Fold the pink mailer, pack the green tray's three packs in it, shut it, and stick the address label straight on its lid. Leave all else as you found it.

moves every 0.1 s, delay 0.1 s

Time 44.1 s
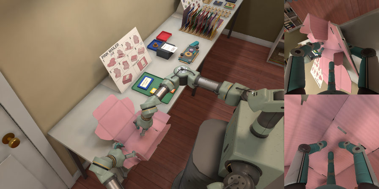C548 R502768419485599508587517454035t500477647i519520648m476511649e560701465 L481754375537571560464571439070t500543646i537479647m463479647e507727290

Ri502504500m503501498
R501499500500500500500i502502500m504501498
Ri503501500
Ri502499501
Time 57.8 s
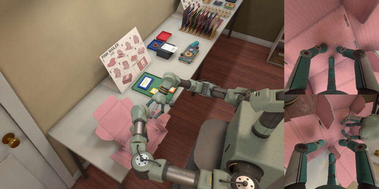C548 R517755437458571444417444491044t500470647i526515647m474515647e604743479 L495769401492599488446486417030t500523646i520489646m480488646e504707338

R508496514511482508500
R508496512507486506500
R507497509502491504500
R507498506494498501500
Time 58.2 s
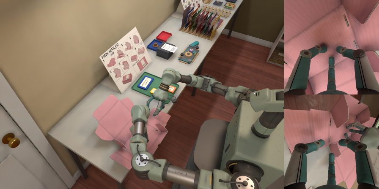C548 R520754442463575444428439466044t500470647i526515647m474515647e605737484 L495769401492599488446485417030t500523646i520489646m480488646e504707338

R505498503486503498500
R505498501481507496500 Lm483491505
R504498501480509495500
R504498500480509495500
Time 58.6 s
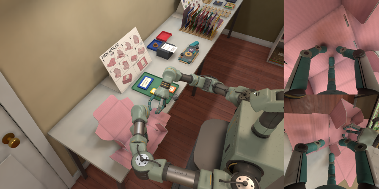C548 R522753443463567435427436475044t500470647i526515647m474515647e609739483 L495769401492599488446485417030t500523646i520489646m480488646e504707338

R504498500480509495500 Li507481504
R505498500480509496500
R505499500480509496500
R504499499480509496500
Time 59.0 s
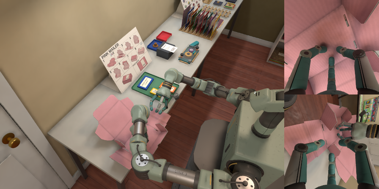C548 R524752443459551425422437500044t500470647i526515647m474515647e614746480 L495769401492599488446485417030t500523646i520489646m480488646e504707338

R504499499480509495500
R504498499480509495500
R505498499480509495500
R503499499485507497500
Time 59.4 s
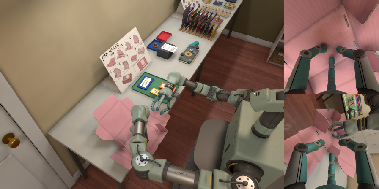C548 R526751443452534419420445525044t500470647i526515647m474515647e619753475 L495769401492599488446485417030t500523646i520489646m480488646e504707338

R502499500 Lm482491505
R500499500
Re498503497
R499500500500500500500 Li508480504
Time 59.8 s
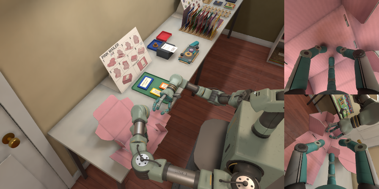C548 R527751442448524418421451536044t500470647i526515647m474515647e621757472 L495769401492599488446485417030t500523646i520489646m480488646e504707338

hold
hold
Rt500498500i501501500m499501500
Rt500483503i514508503m486508503
Rt500456500i539523500m461523500
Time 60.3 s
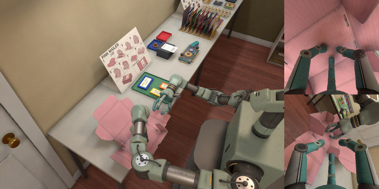C548 R526751442448524418421451537045t500470647i526515647m474515647e621758471 L495769401492599488446485417030t500523646i520489646m480488646e504707338

Rt500437488i554531490m444532489
Rt500443481i553531481m446531479
Rt500464481i536521480m465520480
Rt500483489m483510487 Li509480504
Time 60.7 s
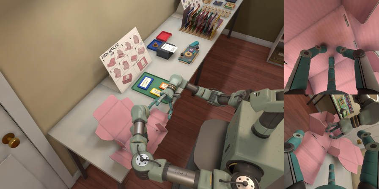C548 R526751442448524418421451536142t500408639i577545642m421545641e621758471 L495769401492599488446485417030t500523646i520489646m480488646e504707338

Rt500490493 Lm481491505
Rt500494494
Rt500499497
R494505492t500500499
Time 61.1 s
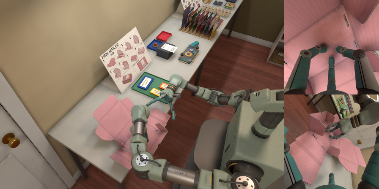C548 R526751442448524418421451536142t500391628i595555629m405555629e621758471 L495769401492599488446485417030t500523646i520489646m480488646e504707338

R483515478501499502500
R475521468502499503500 Li509479504
R474520466502499503500
R478514470
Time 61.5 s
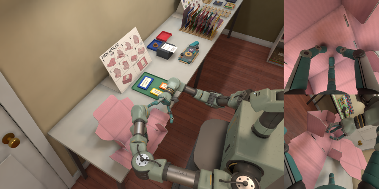C548 R522755436448524418421449535142t500391627i595555629m405555629e617761467 L495769401492599488446485417030t500523646i520489646m480488646e504707338

R481508473
R483505475 Li510479504
R485503476 Lm481492506
R488503481
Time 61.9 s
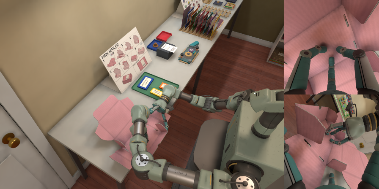C548 R514759426448524418422448534142t500391627i595555629m405555629e611764461 L495769401492599488446485417030t500523646i520489646m480488646e504707338

R493501489 Li510479505m480492506
hold
hold
hold
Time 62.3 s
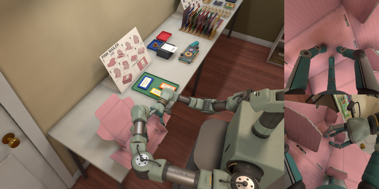C548 R511760421448524418422448535142t500391627i595555629m404555629e609765459 L495769401492599488446486417030t500523646i520488646m480489647e504707338

R500497499499500499500t500509507i492495506
R501494499499500498500t500512510i489493508
R502492499498500498500t500508506i489494508 Li511480504
R501491499498500498500t500496496i490495507
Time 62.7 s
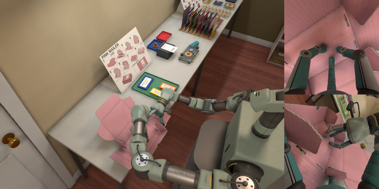C548 R512759421448524418421449535142t500396631i589551633m404555629e609765459 L495769401492599488446486417030t500523646i519488647m480489647e504707338

R501492499t500505503i496498503m507496506 Lm480491505
R500494499t500515508i486492507m517491513
R500495500t500512507i494496503m511495509
R500495499500500500500t500509506i494496503m511495508
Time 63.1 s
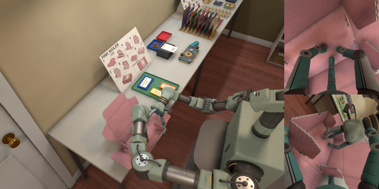C548 R512757421448524418421451536142t500398633i581547639m405553630e609764459 L495769401492599488446486417030t500523646i520488646m480489647e504707338

R500495498t500508506i494496503m512494507 Li511481504
R500495499t500511507i491495505m515493508
R499495499t500513507i489494505m517492508 Li512481505m479491505
R499495499t500515507i487493505m518491509
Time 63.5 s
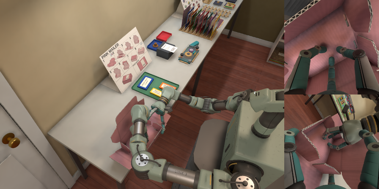C548 R513756421448524418420452536142t500409641i570540645m416548637e609764460 L495769401492599488446486417030t500523646i520488646m480489646e504707338

R499496499t500514506i488493504m517491508
Rt500514505i490494503m517490508
R499497499t500510504i500500501m511492507 Lm479490505
R499498499t500506503i507504499m508494505
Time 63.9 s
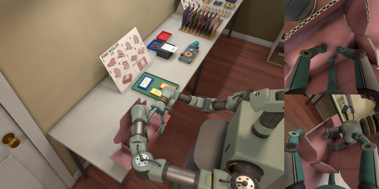C548 R513755421448524418420452536142t500414644i558534650m421546640e609764460 L495769401492599488446486417030t500523646i519488646m480489647e504707338

R499499499t500504502i511506497m505495504
Rt500503502i511506497m504495504
Rt500503502i509505497m503496503
Ri507504497m503496503 Li513482505
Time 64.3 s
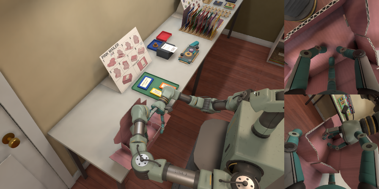C548 R513755421448524418420451536142t500412643i564537649m420547639e609764460 L495769401492599488446486417030t500523646i519488646m480489647e504707338

Rt500503501m503497502
Ri504502498 L501513498t500502500i515481505m477489505
Rm503498501 L501502498i516481505m477488505
Rt500502501m502498502 L501488497500499499500
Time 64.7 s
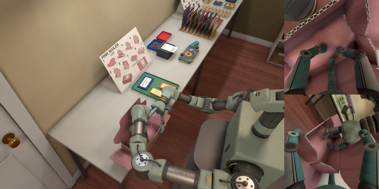C548 R513755421448524418421451536142t500412643i572541646m418547639e609764460 L495769401492599488446486417030t500523646i519488646m480489647e504707338

Ri501501499 L503472494503499497500i516483504m478489504
Ri501501499m502498502 L505456490507499495500i509489500m488494500
L506443484511499493500i493511497m506503498
L505441480514499491500i489517496m517508496
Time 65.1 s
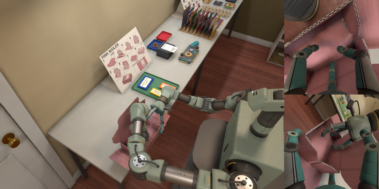C548 R512755421448524418420452536142t500412643i574543644m418548639e609764460 L496762400495599491446490416063t500525646i534469651m458478651e502702334

L500449474516497490500i489516496m518509496
L494459469517496490500i494508498m513506497
R500499499 L487472462518494490500
L481480457519494490500
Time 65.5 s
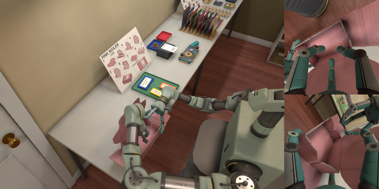C548 R512755421448524418420451536142t500412643i575543644m418548639e609764460 L496743392506599511449512415038t500525646i523486647m475486647e498698317

L477489452519494490500i499501500m501501500
L474495449519494490500
L471501447518495490500
L468506446519495491500e519525447
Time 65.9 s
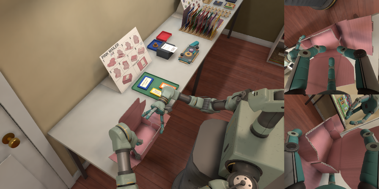C548 R512755421448524418420452536142t500412643i575543644m418548639e609764460 L490738379516594532457535417035t500525646i522487647m478487647e500705293

L468510447519496491500e520524455
L469514449519496492500
L474521458519497492500
L479529468520498492500
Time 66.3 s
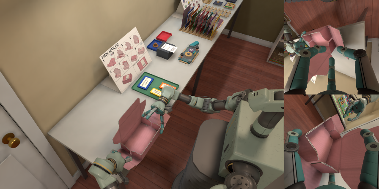C548 R512755421448524418420451536142t500412643i575543644m418548639e609764460 L477740358525579556469562428034t500525646i521487647m478487647e508714274

L486536481520499491500
L490539491521500492500
L496539500521500492500
L500536505520500492500
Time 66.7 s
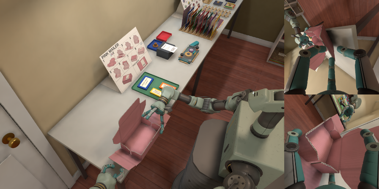C548 R512755421448524418420451536142t500412643i575543644m418548639e609764460 L470752349532559575478581446034t500525646i521487647m478488647e513723270

L502523506513500495500
L502510504506500498500
L502500501
hold
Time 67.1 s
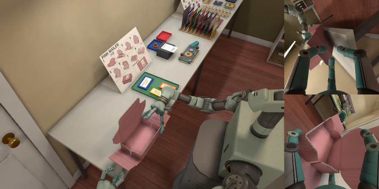C548 R512755421448524418420452536142t500412643i575543644m418548639e609764460 L470762351535541584484591462034t500525646i521487647m478488647e515731275

hold
hold
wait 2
L502498501
L503497501
